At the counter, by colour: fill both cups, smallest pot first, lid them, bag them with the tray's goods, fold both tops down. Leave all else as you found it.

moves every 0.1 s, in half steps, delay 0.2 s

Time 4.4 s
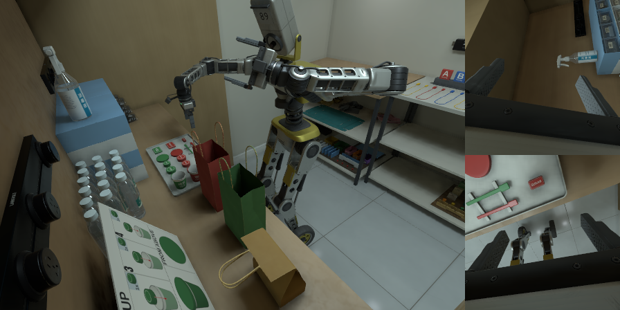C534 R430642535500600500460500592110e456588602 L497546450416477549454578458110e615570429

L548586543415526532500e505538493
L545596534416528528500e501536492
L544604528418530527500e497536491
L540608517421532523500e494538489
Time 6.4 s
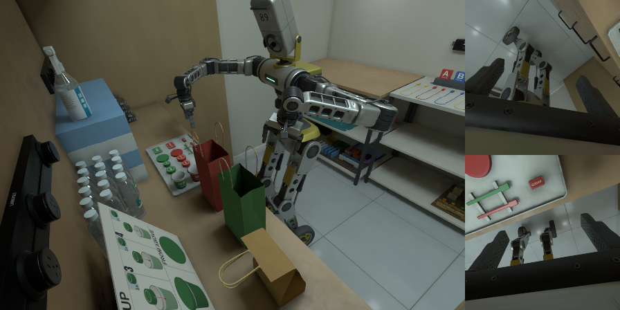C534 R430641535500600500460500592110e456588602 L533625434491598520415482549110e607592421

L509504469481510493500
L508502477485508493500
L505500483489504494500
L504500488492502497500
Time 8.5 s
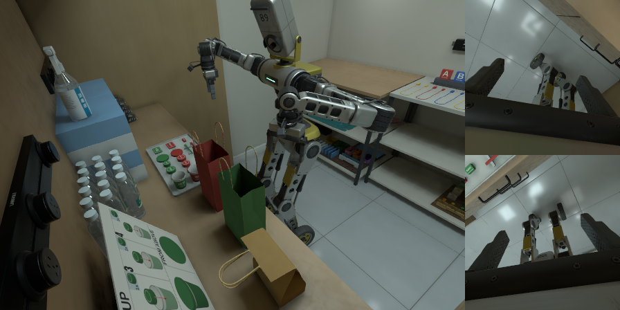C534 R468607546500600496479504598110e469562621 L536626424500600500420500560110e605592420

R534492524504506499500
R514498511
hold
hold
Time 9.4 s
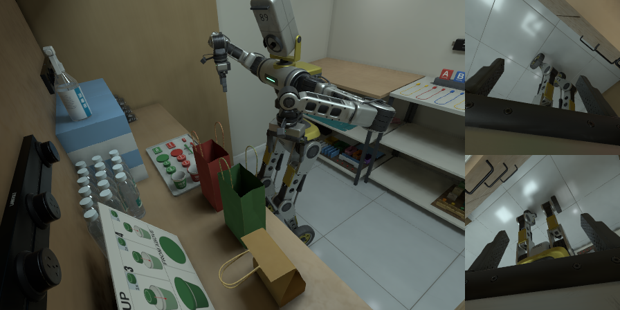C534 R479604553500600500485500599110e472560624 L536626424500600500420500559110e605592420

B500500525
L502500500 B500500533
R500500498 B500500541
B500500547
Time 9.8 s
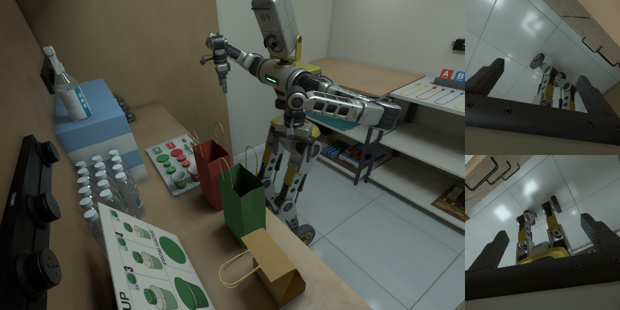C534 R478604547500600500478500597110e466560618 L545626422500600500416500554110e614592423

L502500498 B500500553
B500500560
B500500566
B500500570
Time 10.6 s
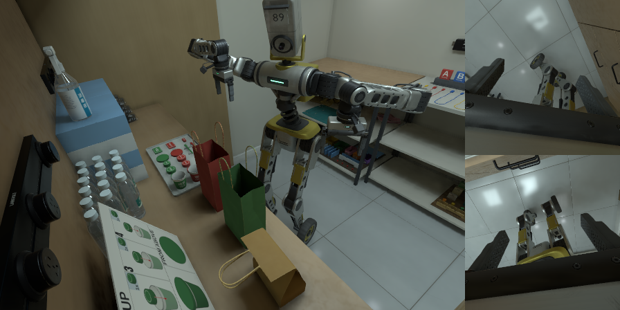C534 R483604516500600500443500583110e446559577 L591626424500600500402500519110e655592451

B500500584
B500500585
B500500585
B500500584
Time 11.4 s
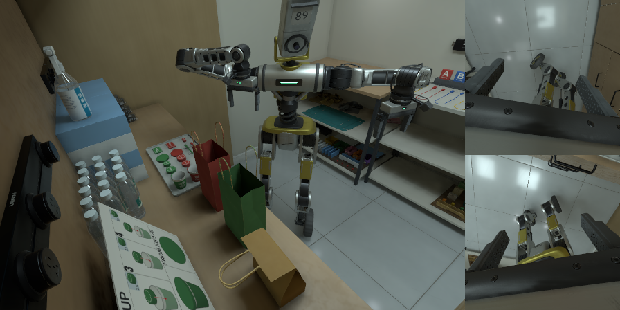C534 R506604481500600500411500546110e444559517 L645626452500600500405500470110e688592506

B500500569
B500500564
B500500558
B500500551
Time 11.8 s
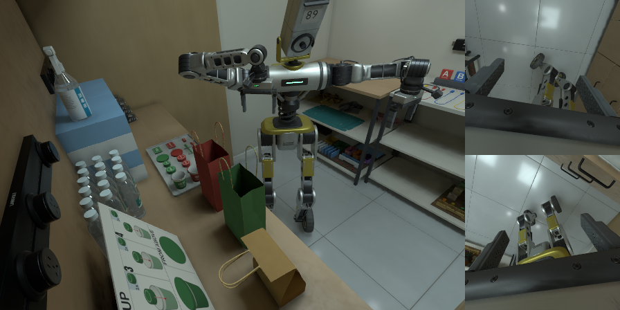C534 R521604470500600500403500526110e453559493 L662626471500600500413500451110e693592533

R498500502 B500500545
B500500538
B500500531
L498500498 B500500523
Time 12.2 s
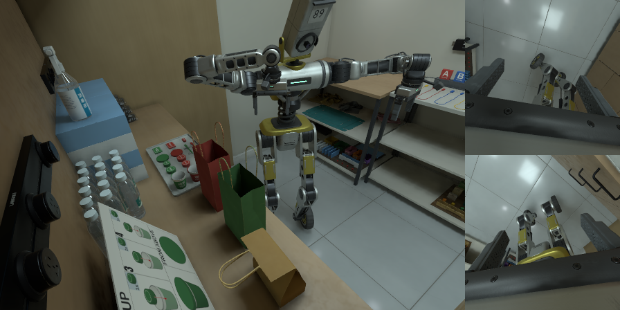C534 R532604465500600500401500511110e461559478 L672626486500600500421500438110e693592551

B500500516
R498500500 L498500498 B500500508
B504500502
B513500499
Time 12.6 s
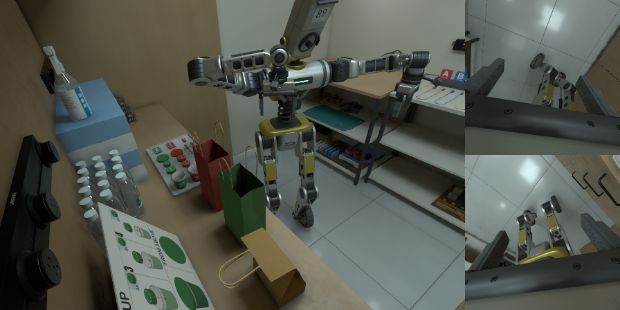C534 R535604464500600500400500507110e464560473 L674626490500600500424500435110e693592557

B525500499
B538500500
B548500500
B556500500
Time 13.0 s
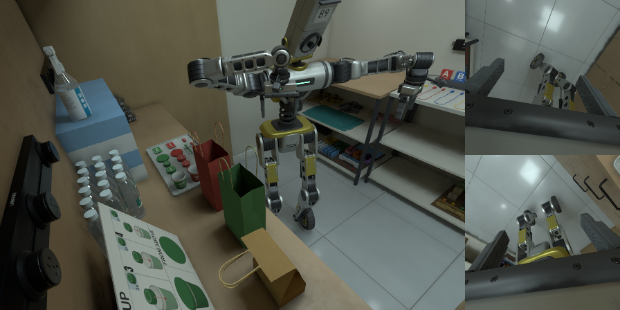C534 R536604455500600500400500508110e465560464 L675626481500600499424500435110e695592547

B561500500
B565500500
B566500500
B565500500
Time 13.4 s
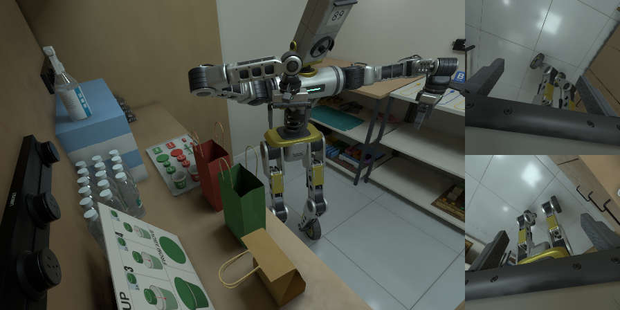C534 R541604429500600500400500508110e470560439 L680626456500600500424500435110e699592522

B562500500
B556500500
B548500500
B538500500
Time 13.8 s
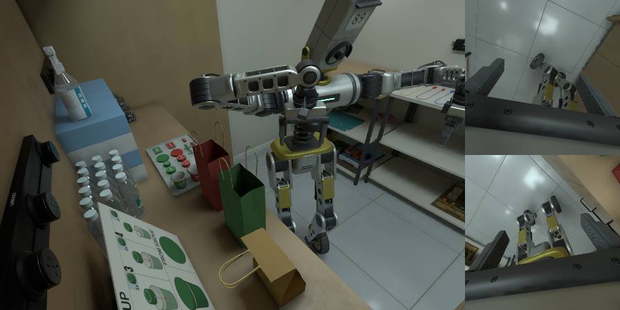C534 R546604403500600500400500508110e475560412 L685626429500600500424500435110e704592496

B527500500
B515500500
B504500498
B499500492
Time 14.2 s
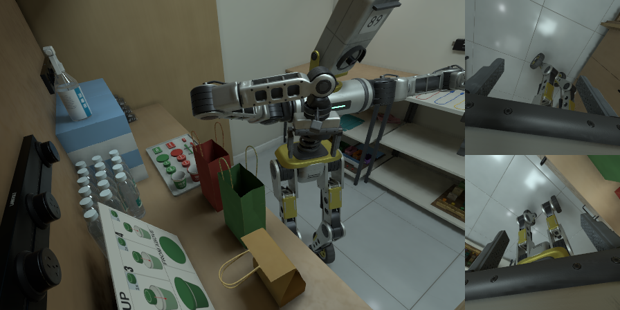C534 R548604390500600500400500508110e477560400 L687626416500600500424500435110e707592483

B499500483
B500500473
B501500463
R498500502500502500500 L498500498 B501500455
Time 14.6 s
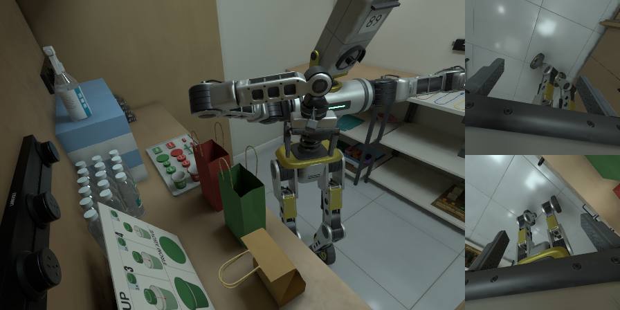C534 R543604393500600500401500514110e474560405 L684626411500600500420500440110e707592478

B501500447
B500500440
B500500433
B500500428
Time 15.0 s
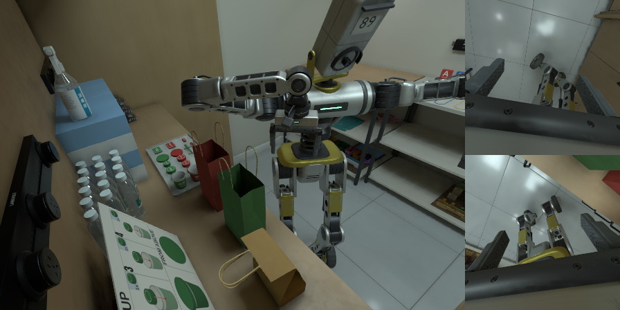C534 R531604399500600500405500530110e465560421 L672626393500600500411500454110e706592457

B500500424
B500500421
B500500418
B500500417
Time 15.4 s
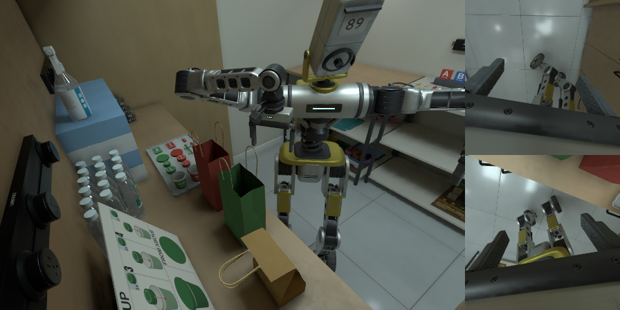C534 R518604410500600500413500549110e457560447 L655626376500600500404500472110e700592429

L498500500 B500500418
B500500420
L500500500 B500500422
B500500426
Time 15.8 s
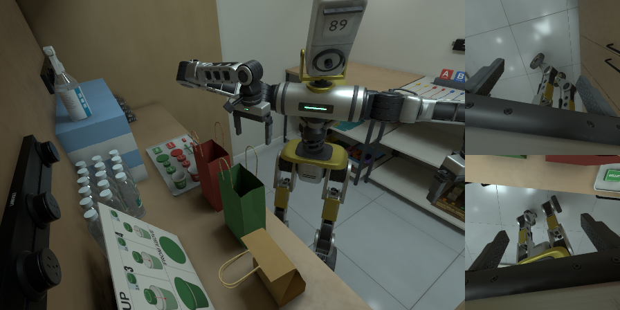C534 R505604426500600500427500568110e455560477 L629626360500600500400500496110e686592400

B500500430
B500500436
B500500443
L502500500 B500500451
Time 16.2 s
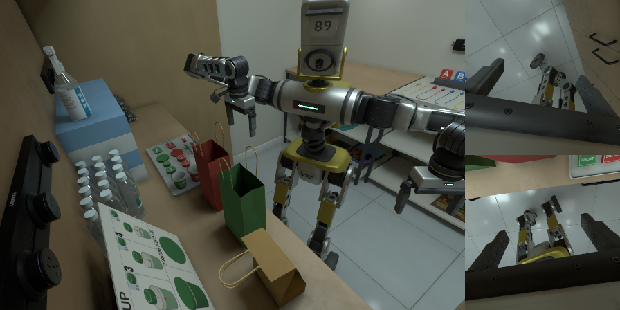C534 R497604442500600500443500582110e459560503 L605626351500600500402500517110e669592378

B500500459
B500500468
R500500498 B500500478
L502500500 B500500487
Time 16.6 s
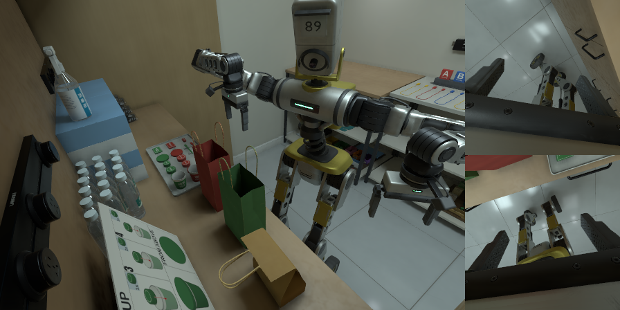C534 R494604452500600500454500589110e464560517 L590626349500600500405500530110e657592367

hold
hold
hold
hold
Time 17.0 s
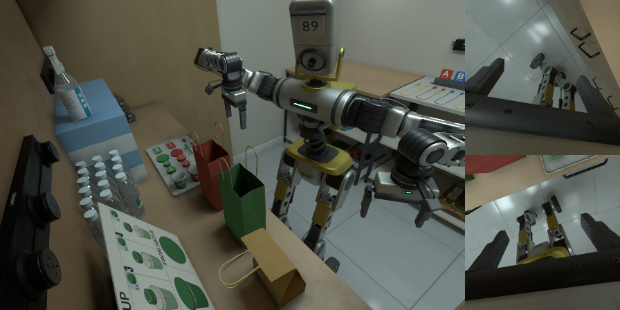C534 R493604454500600500456500590110e465560520 L587626348500600500405500532110e654592366

R473516504
R444534509
R421548513
R411552513
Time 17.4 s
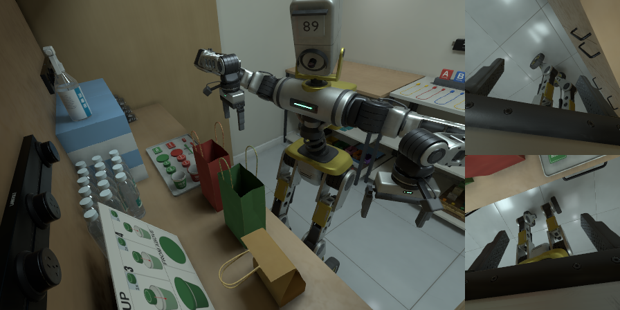C534 R486609455500600500456500590110e464563522 L587626348500600500405500532110e655592366

R406556515
R406558515
R411560513e500530522
R419560511500502502484
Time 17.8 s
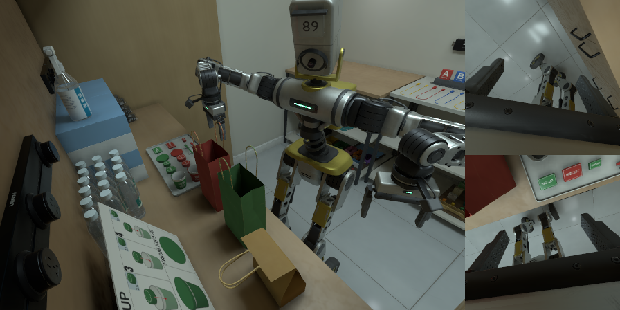C534 R468619458501600500456500590110e462573529 L587626348500600500405500532110e654592366

R434550509500514502500
R448542505500526502465
R457538503500534502500
R459540503500538500464
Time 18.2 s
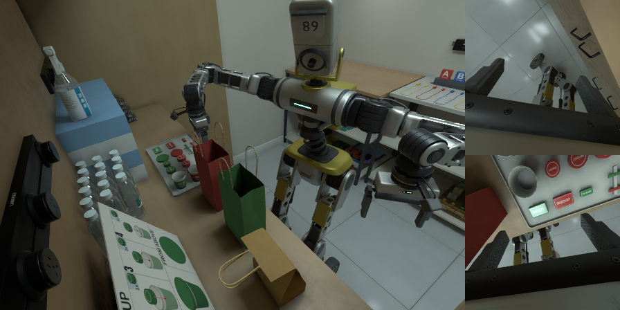C534 R453631460500600500468500595078e462578531 L587626348500600500405500532110e654592366

R461540504500540500500
R461542506500538500494
R463542504500538502500
R463542504500538502500
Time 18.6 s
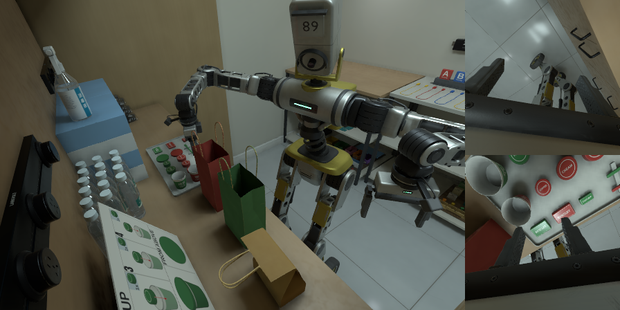C534 R445639460501600500492500600051e462581531 L587626348500600500405500532110e654592366

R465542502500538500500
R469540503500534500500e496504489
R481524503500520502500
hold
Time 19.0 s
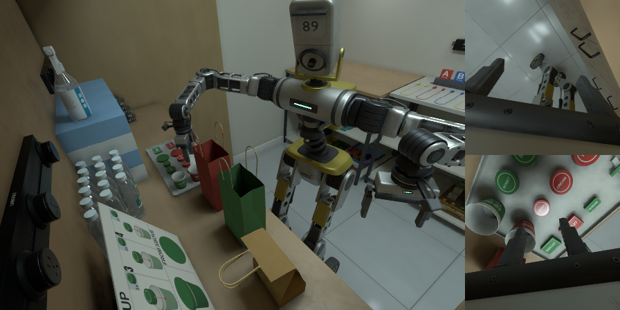C534 R438648461501600500520500598051e461583529 L587626348500600500405500532110e654592366

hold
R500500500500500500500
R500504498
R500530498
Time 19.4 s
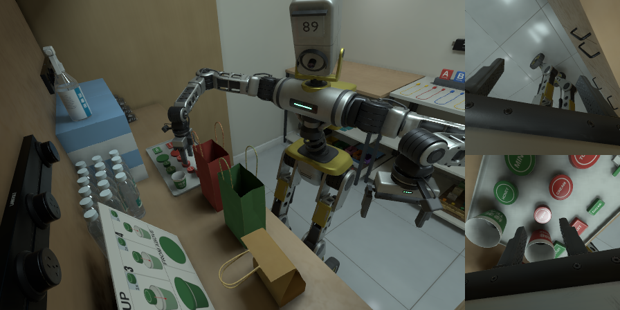C534 R437649461500600500523500597051e461583529 L587626348500600500405500532110e654592366

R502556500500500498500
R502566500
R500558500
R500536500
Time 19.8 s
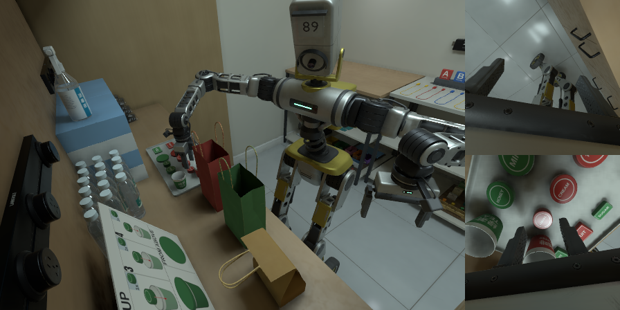C534 R437658461501600500523500597051e460586527 L587626348500600500405500532110e654592366

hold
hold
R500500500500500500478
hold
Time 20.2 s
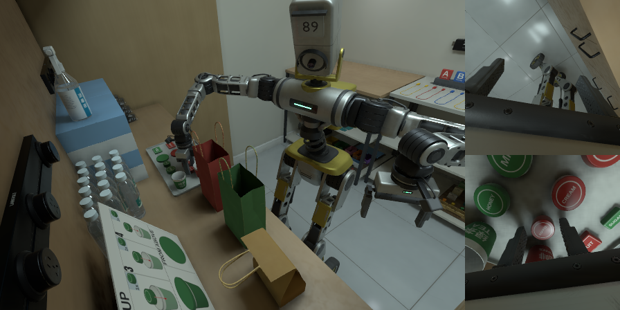C534 R437663461501600500523500597051e459587527 L587626348500600500405500532110e654592366

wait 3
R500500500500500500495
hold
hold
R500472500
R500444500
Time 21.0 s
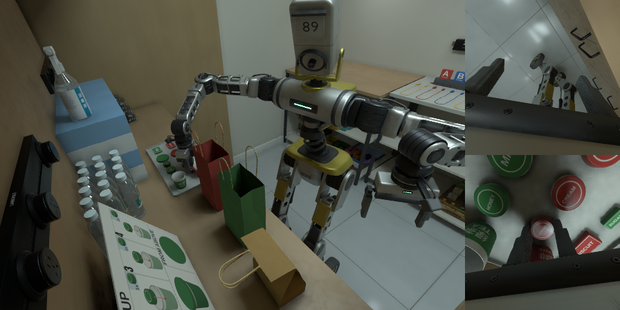C534 R437663461501600500523500597033e459587526 L587626348500600500405500532110e654592366

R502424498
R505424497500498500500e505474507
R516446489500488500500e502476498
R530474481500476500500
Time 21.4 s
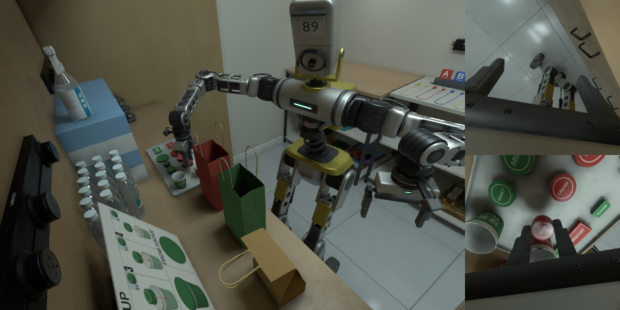C534 R437649461500600500522500597033e460583529 L587626348500600500405500532110e654592366

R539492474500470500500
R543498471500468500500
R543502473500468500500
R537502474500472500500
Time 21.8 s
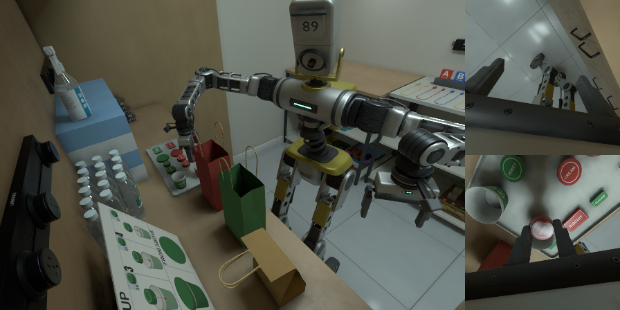C534 R445646456500600500502500600033e460581526 L587626348500600500405500532110e654592366

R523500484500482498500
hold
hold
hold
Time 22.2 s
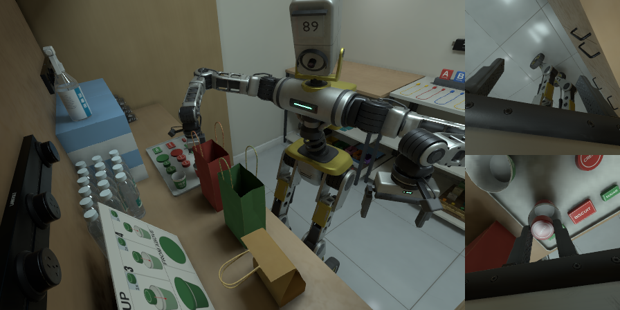C534 R450646452501600500488500599033e459581523 L587626348500600500405500532110e654592366

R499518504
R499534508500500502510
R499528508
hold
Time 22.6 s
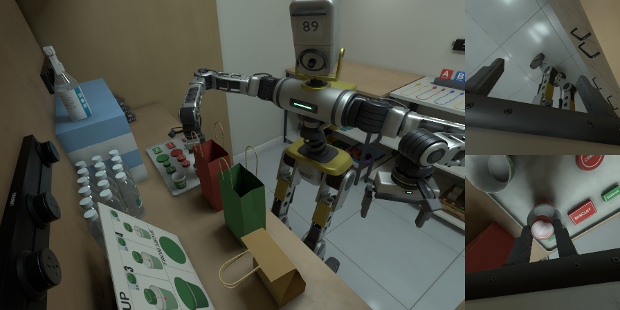C534 R450649453500600500488500599043e459582524 L587626348500600500405500532110e654592366

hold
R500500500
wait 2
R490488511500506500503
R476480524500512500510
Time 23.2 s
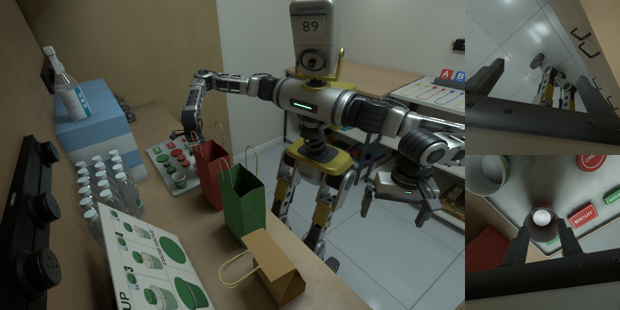C534 R450651454500600500488500599043e459583524 L587626348500600500405500532110e654592366

R456486543500522500500
R442498555500528498504
R437504560500530500500
R439506561500530500500e514504535
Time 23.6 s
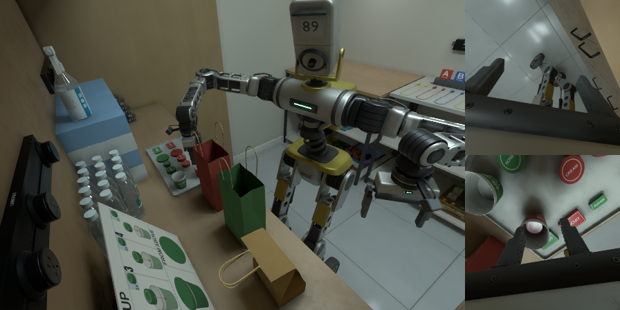C534 R442648462500600500503500600057e461584531 L587626348500600500405500532110e654592366

R449504552500526500500
R461502538500520500500
R478502521
hold
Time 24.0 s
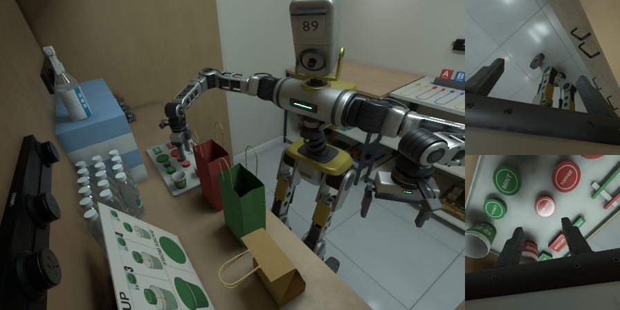C534 R431649473501600500522500598057e464585536 L587626348500600500405500532110e654592366

hold
hold
hold
R500530498
R500558498502502502500
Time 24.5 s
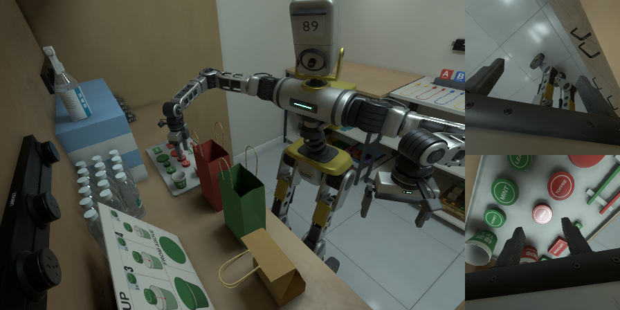C534 R430649473500600500523500597057e464585537 L587626348500600500405500532110e654592366

R498570500
R500560500
R500536500
hold
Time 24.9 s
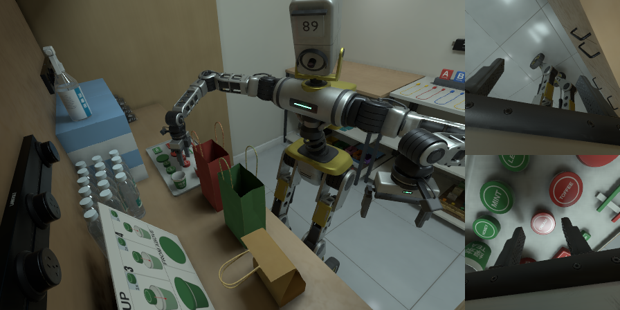C534 R430662473500600501524499597057e462588535 L587626348500600500405500532110e654592366

R500500500
R500498500500500500478
hold
R500500500
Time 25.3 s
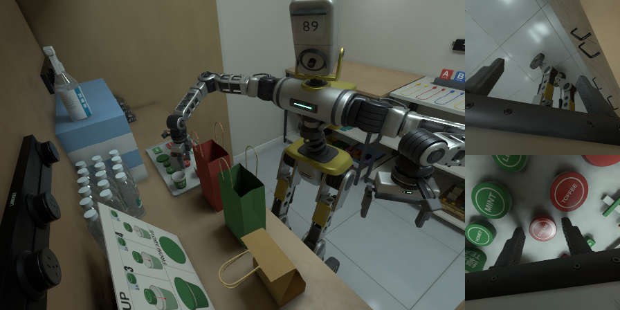C534 R430663473500600501524500597055e462588534 L587626348500600500405500532110e654592366

hold
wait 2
R500472500
R502444498500498500500
R512428488500496500500e504474503
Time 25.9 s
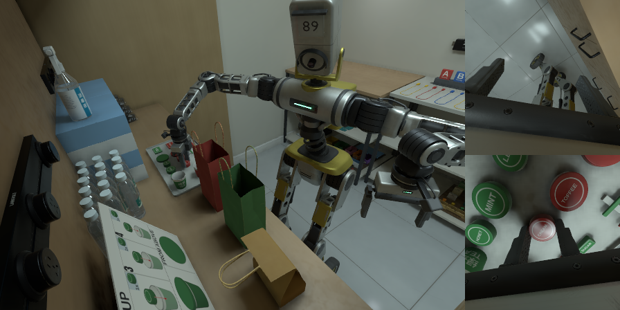C534 R430663473500600501524499597038e463588535 L587626348500600500405500532110e654592366

R524432478500492500500e501474496
R539448462500482500500
R551470452500472498500
R561488441500468498500
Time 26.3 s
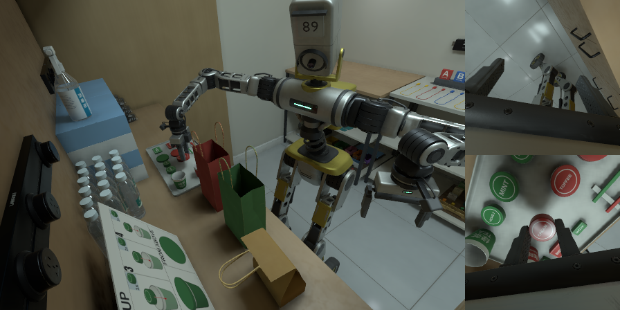C534 R433648470499600500519500598038e463584535 L587626348500600500405500532110e654592366

R566496436500468500500
R558500443500472500500
R545502459500478500500
R524502478
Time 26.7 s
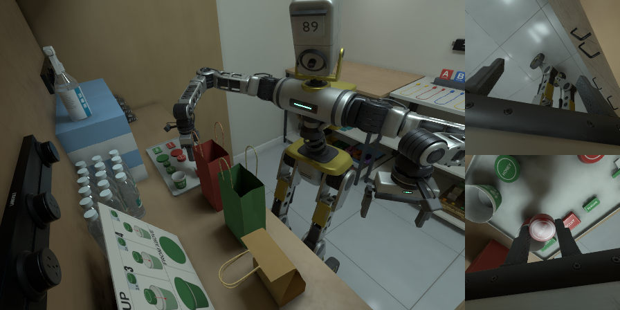C534 R446646457499600500496500600038e460582527 L587626348500600500405500532110e654592366

R507500493498496500500
hold
R500500500
R500502500
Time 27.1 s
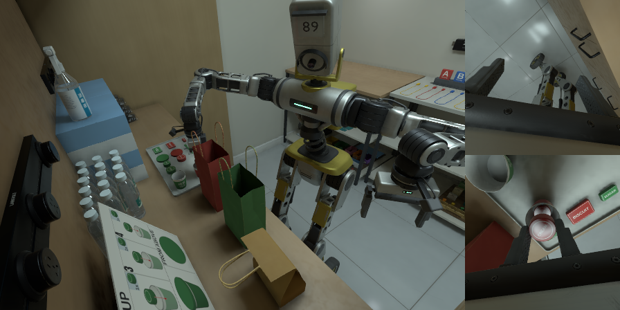C534 R451646454499600500488500599038e459582525 L587626348500600500405500532110e654592366

R498518500
R498532502500500500510
R498524502
hold
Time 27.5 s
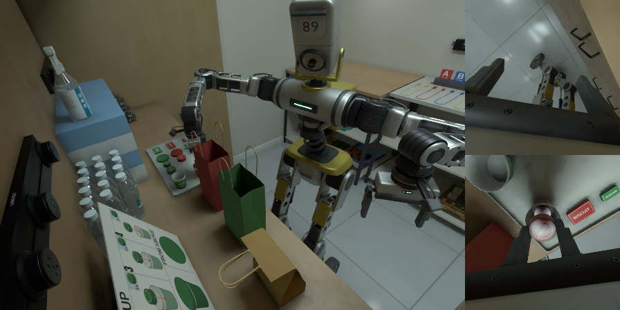C534 R450650454500600500488500599043e459583524 L587626348500600500405500532110e654592366

hold
hold
hold
R487490516500506500500
R472480534500510500507
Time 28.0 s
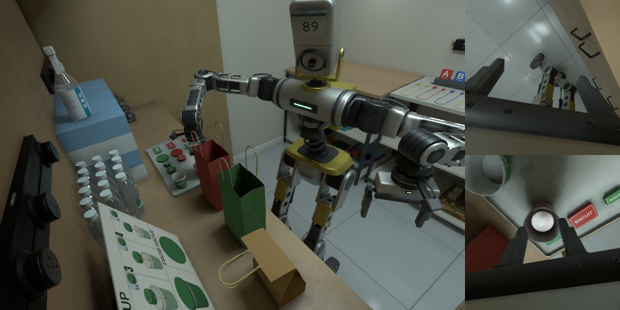C534 R450650454500600500488500599048e459583524 L587626348500600500405500532110e654592366

R453486553500516500500e514498539
R440496565500520500504e517500543
R437504573500524498500
R437504575502524498500
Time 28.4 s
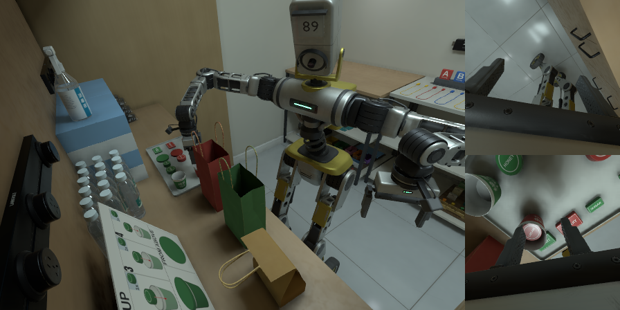C534 R441648464500600500499500600059e462583532 L587626348500600500405500532110e654592366

R436504576502522500500
R437504573500522500500
R447502560500518500500
R460502546502514500500
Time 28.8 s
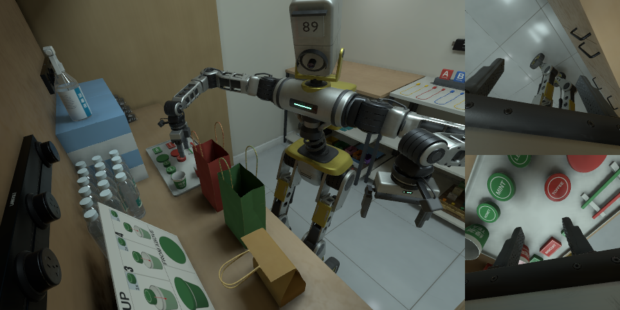C534 R427649480501600500517500599059e465586540 L587626348500600500405500532110e654592366

R478500525502508502500
hold
hold
R500500498500500500500
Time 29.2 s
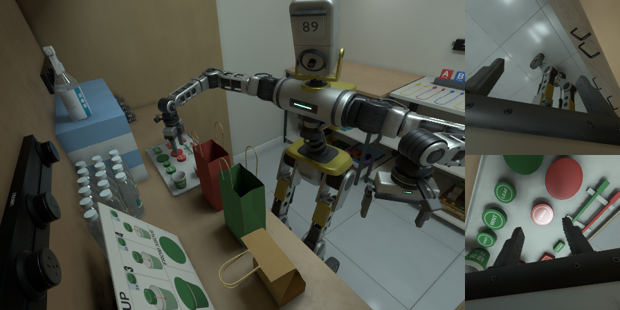C534 R422649486500600500523500597059e466587542 L587626348500600500405500532110e654592366

R500506500
R500530500
R502556498
R502568498
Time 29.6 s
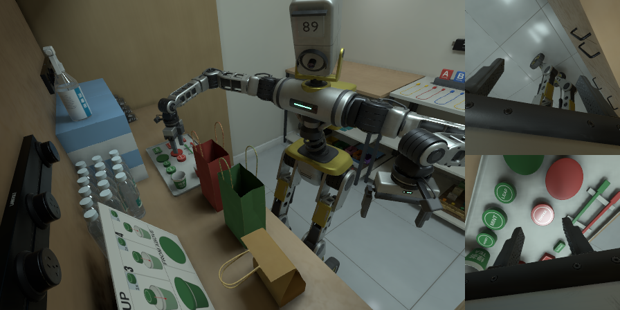C534 R422653486500600500523499597059e466587542 L587626348500600500405500532110e654592366

R500560500
R500536500
hold
hold
